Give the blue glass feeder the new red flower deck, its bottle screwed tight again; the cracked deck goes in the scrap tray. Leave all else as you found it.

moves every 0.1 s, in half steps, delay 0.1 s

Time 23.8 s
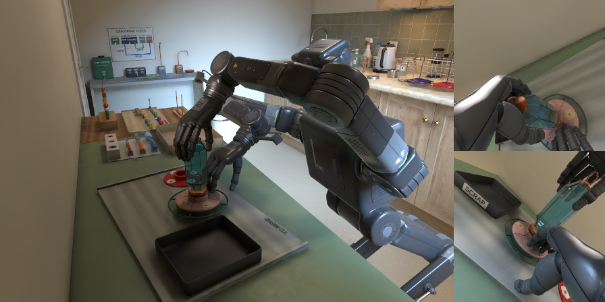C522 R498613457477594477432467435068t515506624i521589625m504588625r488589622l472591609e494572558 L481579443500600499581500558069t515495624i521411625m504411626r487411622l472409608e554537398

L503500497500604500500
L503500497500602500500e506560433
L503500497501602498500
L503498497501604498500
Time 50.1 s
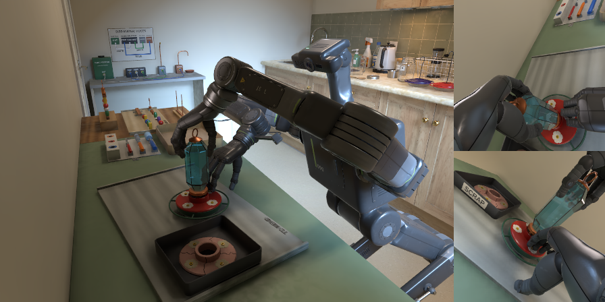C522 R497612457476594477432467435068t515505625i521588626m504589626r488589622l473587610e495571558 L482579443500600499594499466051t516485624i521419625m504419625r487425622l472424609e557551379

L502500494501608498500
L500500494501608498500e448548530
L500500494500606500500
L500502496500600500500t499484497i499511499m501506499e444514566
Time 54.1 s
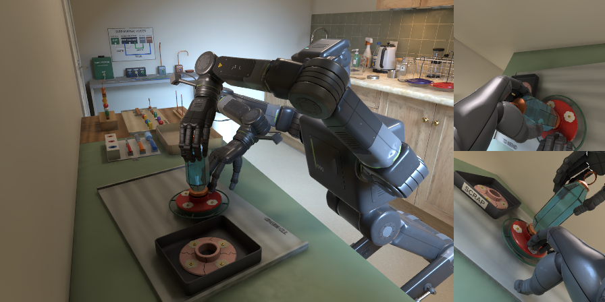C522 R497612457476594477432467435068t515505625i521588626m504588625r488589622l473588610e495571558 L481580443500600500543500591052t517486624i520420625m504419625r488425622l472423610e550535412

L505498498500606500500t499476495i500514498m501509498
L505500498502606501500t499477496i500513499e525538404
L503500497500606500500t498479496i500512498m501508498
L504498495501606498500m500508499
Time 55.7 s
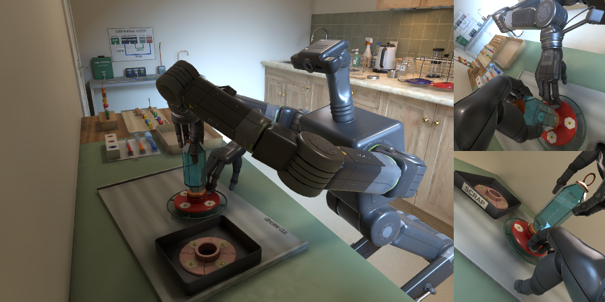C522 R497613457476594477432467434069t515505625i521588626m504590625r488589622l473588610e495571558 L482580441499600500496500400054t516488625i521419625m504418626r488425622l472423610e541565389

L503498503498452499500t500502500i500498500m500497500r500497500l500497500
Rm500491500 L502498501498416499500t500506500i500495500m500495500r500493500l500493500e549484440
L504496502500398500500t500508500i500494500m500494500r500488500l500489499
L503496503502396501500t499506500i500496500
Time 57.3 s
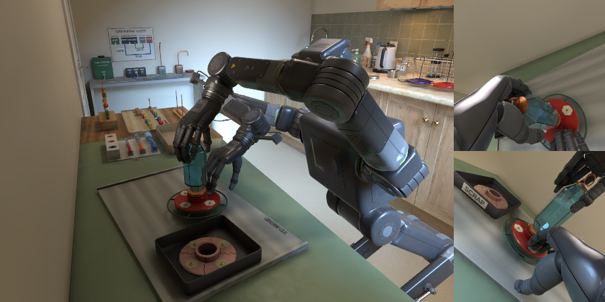C522 R497612457476594477432467434068t515505625i521588626m504588625r488589622l473588609e495571558 L481579442499600500556500583069t515495625i521412625m504411625r488411622l473411609e551534410

L500500500500402500500e451534581
L503502499499408497500t500501500i500501500m500501500l499499500e468522593
Rm500492500 L503502497499432497500t500496500i500506500m500506500r500506500l499504500e487506588
L503492499500460500500t500490500i500512500m500512500r500511500l499510500e502494568
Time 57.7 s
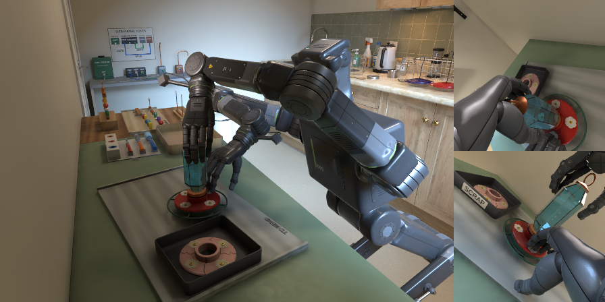C522 R497612457476594477432467434067t515505625i521588626m504587624r488589622l473588609e495570558 L480580442501600500492500600069t515496625i521412625m504412625r488411622l473411609e545537428

Rm500493501 L503496499500482500500m500511500r500511500l500510500
Lt500490500i500501500m500505500r500505500l500503499
Lt501495500i500502500m500500499r500504500l500502500
Rm500493501 Lt502483498i499509499m500503499
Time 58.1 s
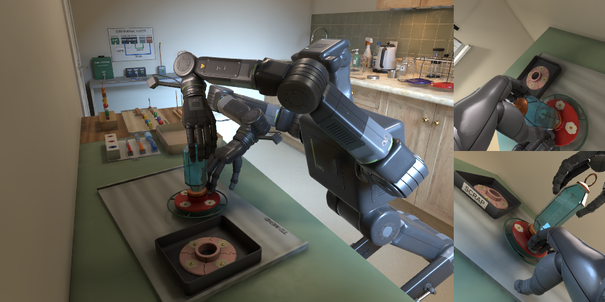C522 R497612457476594477432467434067t515505625i521588626m504587625r488589622l473588609e495571558 L480579442500600500479501598055t514490625i521420626m504420625r488422622l472421609e545537432

Lt503472495i499517497m500508498
Rm500494501 Lt503471494i499518497m500510498
Lt503470493i499521496m501513498r500502500l500502500
L503498499500526500500m501513498r500504500l500504500e508492471
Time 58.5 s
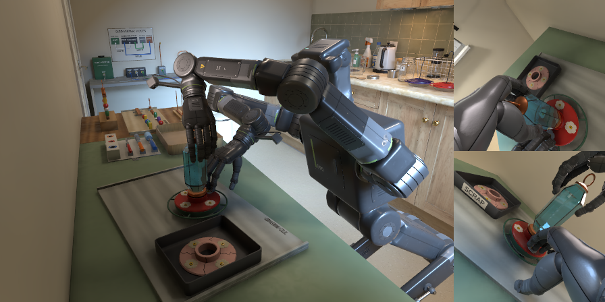C522 R497612457476594477432467435067t515505625i521588626m504587625r488589622l473588609e495571558 L480580442501600500480501598053t515486625i521419625m503418625r488424622l472422609e545537432

R502508501 L503500499500566500500e513490421
Rm500495500 L504500500502594501500t502472494e516494388
L504498502502606501500t500473495i499519497m501511498
L504498502502606501500t500475495i499518497
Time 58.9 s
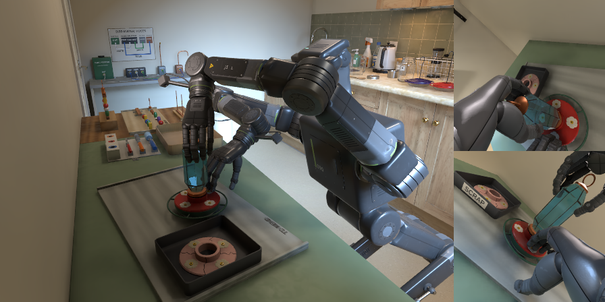C522 R497612457476594477432467434067t515505625i521588626m504588626r488589622l473589609e495571558 L481580442501600499517500599052t517487624i521420625m503420625r488427622l472426609e548535419

R502508501 L506498502500606500500t499477496i500517498m501510499e527516394
L506500502500604500500t499478496i500516498m501509498
Rm500496501 L504500500502606501500t499479497e524536402
L506500500503604499500t499480497i499515498m501509498
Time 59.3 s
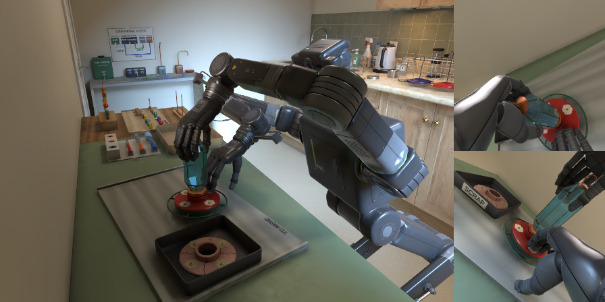C522 R497612457477595477432467434067t515505625i521588626m504587625r488589622l473589609e495571558 L481580443500600499580501560052t516487625i522420626m503420626r488427622l472426609e553538398

Rm500497501 L507500499501606498500t499481497
Rm500498501 L505500498501606498500i499514498
L505502498501606498500t500480497e497568445
L503502497502606496500t500479497
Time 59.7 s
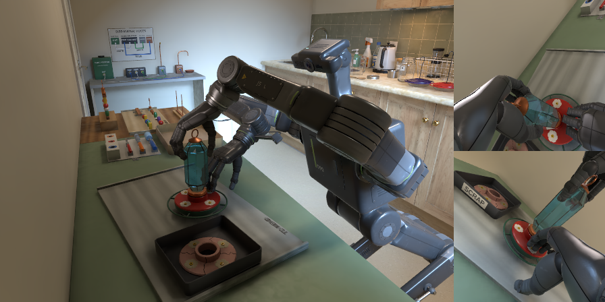C522 R497612457477595477432467434067t515505625i521588626m504587625r488589622l473589609e495571558 L482580443499600499600501490053t515488625i522420626m504420625r488427622l472426609e556548381

Rm500499501 L503500497502604496500
L503500497502606496500e461556505
L503500497501606498500
Rm500499501 L503500499500606500500
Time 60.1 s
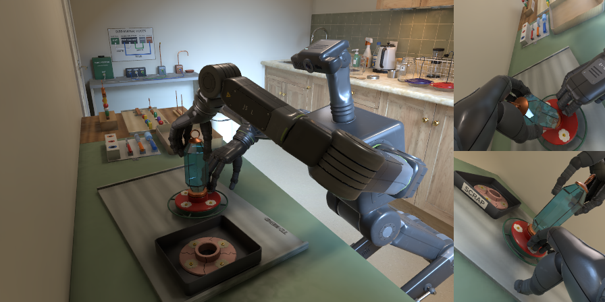C522 R497612457477595477432467434067t515505625i521588626m504587625r488589622l473589609e495571558 L482580442500600500567500426053t515488625i521420625m504420625r488427622l472426609e552561377

Rm500499500 L501500498500606500500e445520564
Rm500499500 L503500499500584500500t500490499i500507499m500504499
L503498499500550500500t501500500i500499500m500499500
Rm500499501 Lt500501500r500499500l500499500
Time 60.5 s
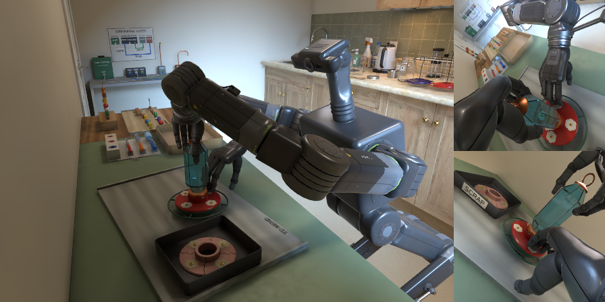C522 R497612457477595477432468434068t515505625i521588626m504588625r488589622l473589609e495570558 L482580442500600501504501400053t514488625i522421625m504420625r488427622l472426609e542565388

L503498499498498499500t500501500i500498500m500498500r500498500l500498500
L502500501498466499500t500501500i500498500m500498500r500497500l500497500
Rm500499501 L502500501500428500500t501502500i500496500m500496500r500496500l500496500e544490442
L504498502500402500500t501506500i500493500m500493500r500488500l500487500
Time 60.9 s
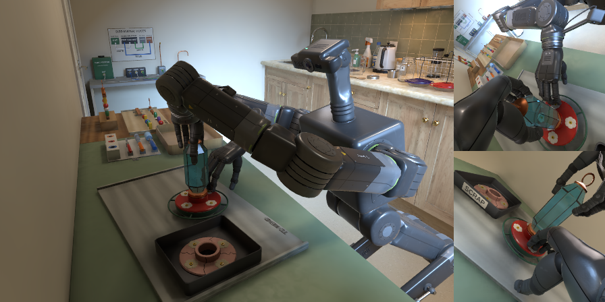C522 R497612457477595478432468434068t515505625i521588626m504588625r488589622l473589609e495570558 L482580442500600500504500400058t514491624i522418625m503418625r488426622l472424609e541565388

Rm499499501 L504498502499396502500t501505500m501495500r500487500l501489500
L500498504501394503500t500503500e553456466
L500498504501396503500l500497499
L501496503502396501500t500499500
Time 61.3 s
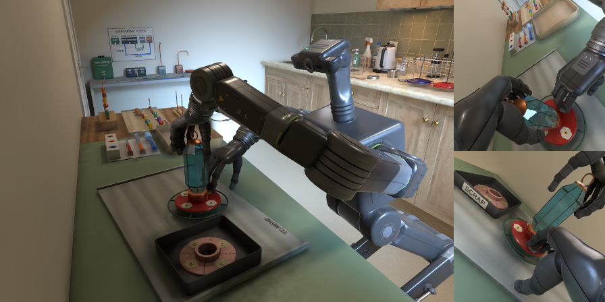C522 R498612457477595478432468434068t515505625i521588626m504589625r488589622l473589609e495570558 L482580442500600499574500432070t515496625i522412625m504412625r488412622l473412609e555556377

L499498502502396501500l500498499e525430528
Rm500498501 L497498503502396501500t500499500
L498498504499396502500i499500500
L499498502500396500500e491440579
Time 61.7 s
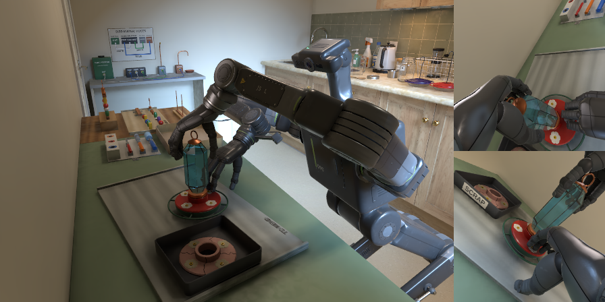C522 R498612457477595478432468434068t515505625i521588626m504589625r488589622l473589609e495570558 L482580442500600500599500490069t515495624i522412625m504412625r488412622l473410609e558546382

L497498501500394500500
L498498499500394500500
L498498499498394499500e470474602
L498498499498396499500
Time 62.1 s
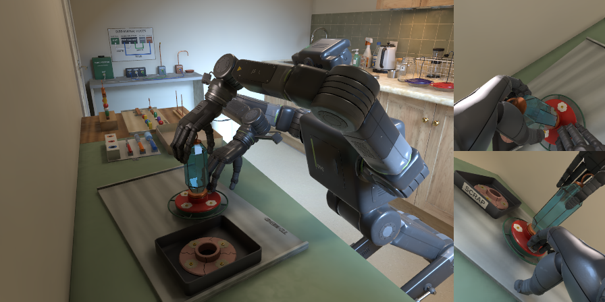C522 R498612457477595478432468434068t515505625i521588626m504589625r488589622l473589609e495570558 L481580443500600501580500560069t515495624i521412625m504412625r488412622l473410608e555536399

L500498500500396500500
Rm500497501 L500500500500400500500e447536580
L502500496501408498500e459528583
L503502497501420498500t500497500i500503500m500504500r500503500l500506501e482510590
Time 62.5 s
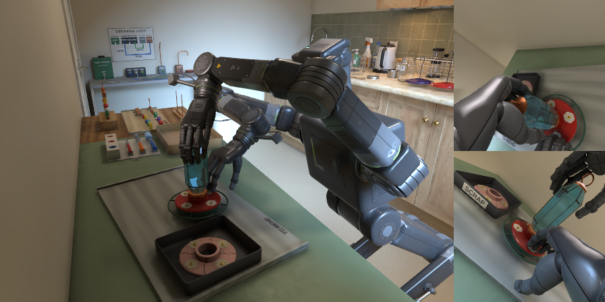C522 R498612457477595477432468434068t515505625i521588626m504589625r488589622l473589609e495570558 L480580442499600500521500598069t515495624i521412625m504412625r488412622l473410608e547536417

L503496499500448500500t500491500i500509500m500510500r500509500l500507501e499496575
L502496501500474500500t500489500i500511500m500512500r500511500l500507501
Lt500499500i501500500m499500500r500505500l500503500e499502517
L503500497500498500500t501494500i500501500m500499500
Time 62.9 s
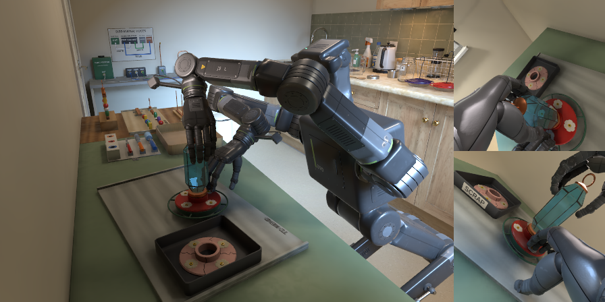C522 R497612458477595477432467434068t515505625i521588626m504589626r488589622l473589609e495571558 L480580442500600500480500598055t515489625i521418626m504419626r488419622l473416609e545537431

Rm500498500 Lt502482498i500506500m500502499
Lt502471494i499515498m500507498
Lm500508498
Lt501472493i499521497m500514498r500503500l500503500
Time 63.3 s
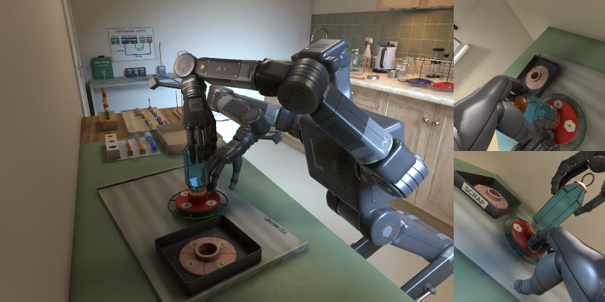C522 R497612457477595477432468434068t515505625i521588626m504589625r488589622l473589609e495571558 L480580442500600500480500598052t516483624i521417626m504417625r488420622l473418609e545537432

L503498499500512500500m501515498r500506500l500506500
Rm499497501 L503502499500546500500l500506500
L503506499500580500500t500474494i499519497m501513498r500504499
L504508502500598500500t500475494i499518497m501512498r500504499
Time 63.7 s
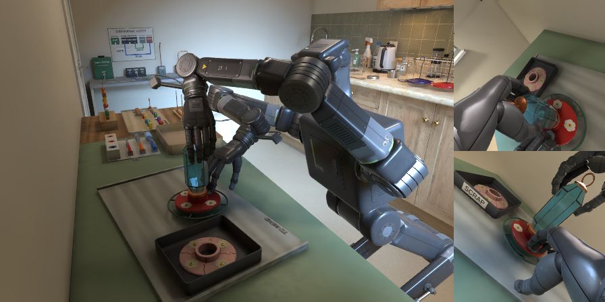C522 R497612458477595477432468434068t515505625i521588626m504589625r488589622l473589609e495571558 L480580442500600500492500600051t516484624i521418626m504418625r487423622l473423609e547535429

L506506502501602498500t500476495i499516498m500511498
L506506502501602498500t500477495i499515498m500510498r500502500
L506508502501604498500t499478496i499514498
Rm500496501 L506508502500602500500t499479496
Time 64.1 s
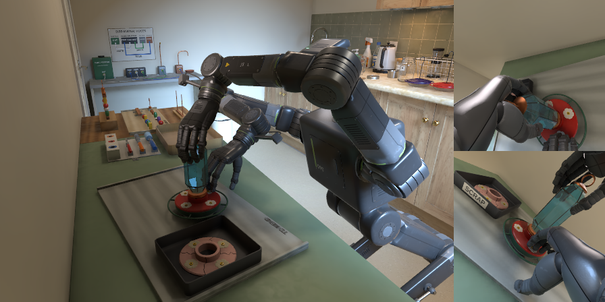C522 R498612457477595477432468434068t515505625i521588626m503589625r488589622l473589609e495571558 L481580442500600500558500582051t516485624i521419625m503419625r487425622l473424609e556530411

L506506500502602501500m501509498
L506506500503602499500
L504508500501604498500
Rm501497500 L504508500500602500500t500478496
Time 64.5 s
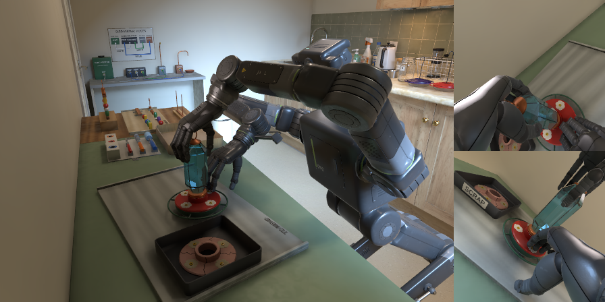C522 R498612457477595477432468434068t515505625i521588626m503588625r488589622l473589609e495571558 L481581443500600500597500525051t515485624i521419625m503419625r487425622l473424609e560536391

L505506498500602500500
L505508498501602498500
L503508497501594498500
L503506497502568501500
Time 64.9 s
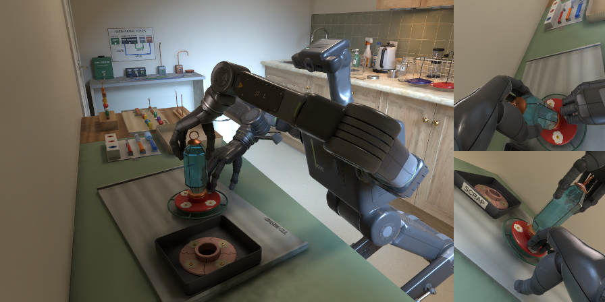C522 R497612457477595478432468435068t515505625i521588626m504588625r488589622l473589609e495571558 L482581442500600499590500455051t514485624i521419625m503419625r487425622l473424609e558551378

L503506499500540500500
Rm500498501 L503508499501528498500
L500508500501526498500
L501508498501526498500
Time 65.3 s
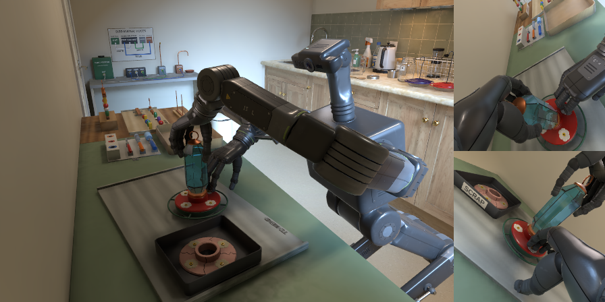C522 R497612457477595478432468435068t515505625i521588626m504588625r488589622l473589609e495571558 L482581442499600500566501425051t514485624i521419625m503419625r487425622l473424609e553559377

L503508499501524498500
L503508499498524499500
Rm500498501 L503508499498524499500t499476495i500515498m501510499r501502499
L503508499501520498500
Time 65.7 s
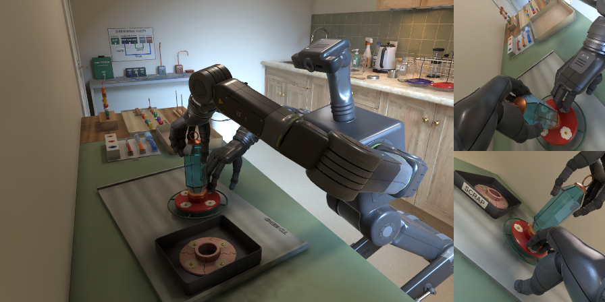C522 R497612457477595478432468434068t515505625i521588626m504588625r488589622l473589609e495571558 L482581442499600500555501417051t516485624i521419625m503419625r487425622l473424609e551561378

L503508499501514498500t498475495
L503508499501510498500t497476495r501501500
L503508499498510499500t496477495
L503508497499510497500
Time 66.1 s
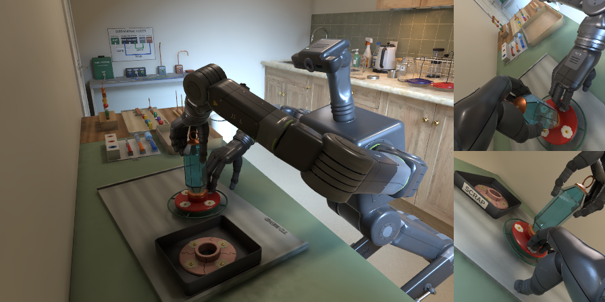C522 R498612457477595477432468434067t515505625i521588626m505587625r488589622l473589609e495571558 L482581442499600500547501412051t517485624i521419625m503419625r487425621l473424609e549562379

Rm499500502 L503508497499510497500
R500498500500500500500 L500498500500498500500
hold
R501500498
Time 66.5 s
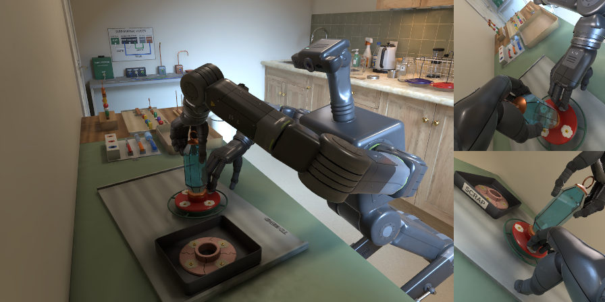C522 R498612457476594477432467434067t515505625i521588626m504588626r488589622l473589609e495571558 L482581442499600500544500410051t517485624i521419625m503419625r487425622l473424609e549563380

Rm500500499
hold
R502500501 Lt499486498i499509499m501506499r501501500
L503498499t500498500i500501500m500501500r500501500
L503496499t500501500i500499500m500499500r500499500l500499500
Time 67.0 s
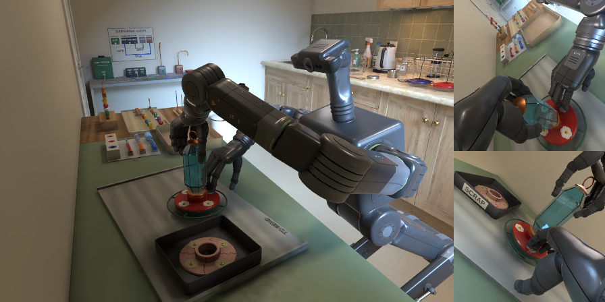C522 R498612457477595477432467434068t515505625i521588626m504589626r488589622l473589609e495571558 L482581442499600500545500411052t515485624i522419625m504418626r487424622l473424609e549562379

Lt500501500i500498500m500498500r500498500l500498500
R502492501 L503488499500498500500t500501500i500498500m500498500r500497500l500497500
R502476501 L503466499500490500500t500502500i500498500m500498500r500497500l500496500
R502458501 L504440502499482502500t500509500i499493500m500493500r500490500l500490500
R501444507 L504416502499476502500t500513500i499487500m500489500r500485500l500485498
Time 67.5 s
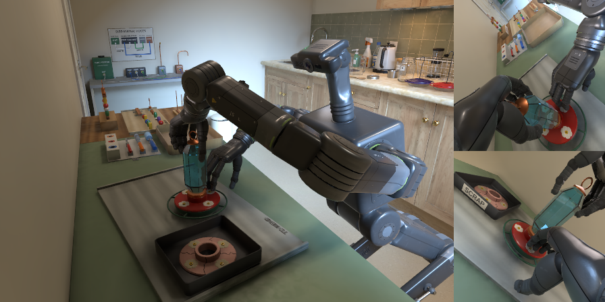C522 R498611457477595478432468434068t515505625i521588626m504588626r488589622l473589609e495570558 L482578442500600500548500412057t515487624i522416625m504416626r487421622l473421609e549561380

R501444518 L504408502500474500500i499489500m500492500e512444529
R498452532 L502418501500474500500t500506500i500497500e512448529
R495462543 L507436499500478500500i500502500l500498499e513458521
R495468554 L518450494500480500500l500499500
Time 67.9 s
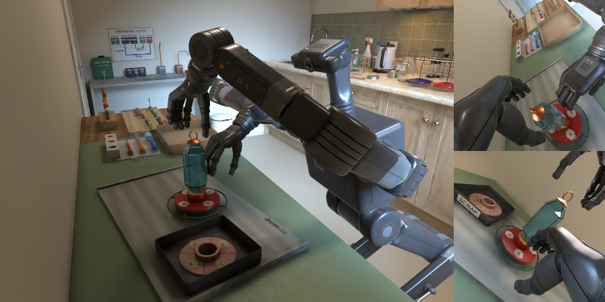C522 R497600461477595477432468434068t515505625i521588626m504588626r488589622l473589609e498565563 L482561442499600500562500421080t515500624i521404625m504406626r487407622l472406608e552551385

R496470561 L533462488500482500500l500499500
R496472561 L552476480500484500500
R498472558 L560486475500486500500
R496474550 L563490474500486500500
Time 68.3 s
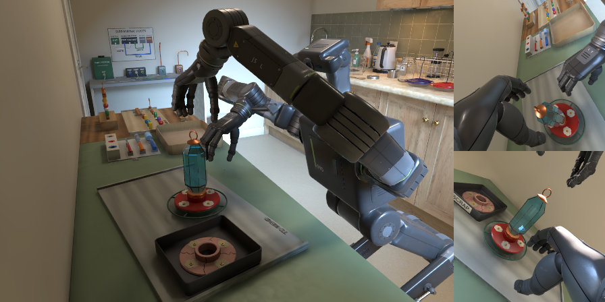C522 R496594473477595477432467434068t515505625i521588626m504588626r488589622l473589609e505566576 L488553440499600500572500430079t515500624i521406625m504406626r487407622l472405607e557546383

R498480540 L555492477500486500500
R498486530 L543492485500490500500
R500490522 L528496490500494500500
L516498494
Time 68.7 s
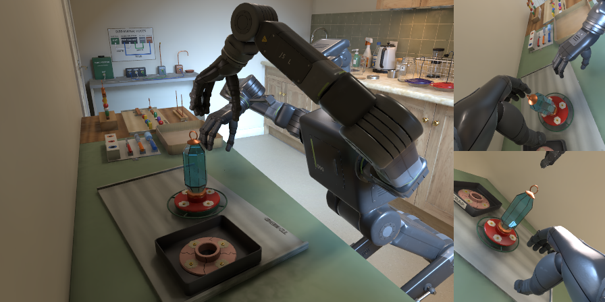C522 R495590481477595477432467434068t515505625i521588626m504588626r488589622l473589609e510568585 L499552436499600500578501437079t515500624i521406625m504406626r487407622l472405607e565545376

R501496503 L505498498
hold
hold
hold
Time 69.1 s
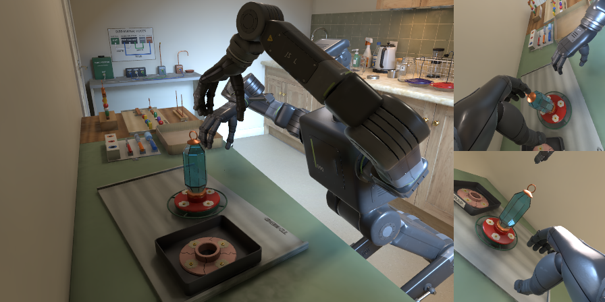C522 R495590483477595477432468434068t515505625i521588626m504588626r488589622l473589609e511569587 L500552435499600500578501438079t515500624i521406625m504406626r487407622l472405607e566545375

hold
hold
R502498496 L502498501
hold
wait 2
